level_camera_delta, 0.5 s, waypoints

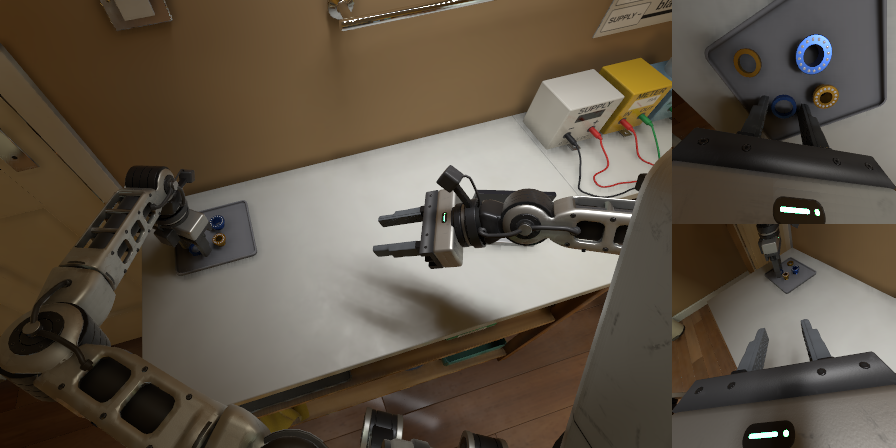R 59 517 309, -85 50 18, 21 0 98, 47. L -325 674 386, 0 100 0, 92 0 -38, 42. Base. Camera 690, -3 84 54, 100 4 0

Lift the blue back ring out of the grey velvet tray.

R500500500 L500498500500500500458 B500500500
